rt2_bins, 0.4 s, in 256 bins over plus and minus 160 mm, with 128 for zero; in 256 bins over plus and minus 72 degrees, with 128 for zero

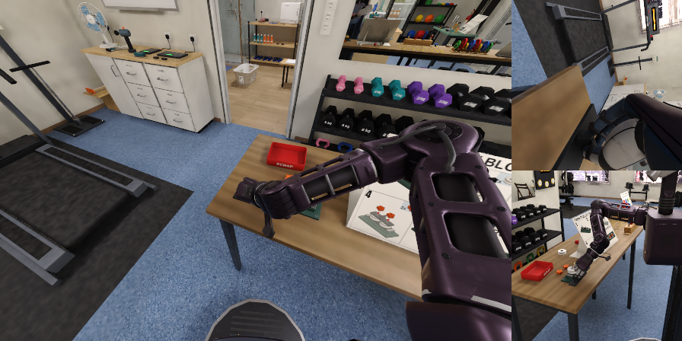R 439 38 79, 53 -16 -83, 28 96 -1, 3, tips 13 32 104, 21 47 106, 5 47 105, -9 35 47, -18 35 43. Base. Camera 131 6 525, 68 5 -73, 7 -100 0

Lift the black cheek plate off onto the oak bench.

0 127 129 94 128 128 128 255 128 128 128 128 128 128 128 128 128 128 128 128 128 128 128 128 128 128
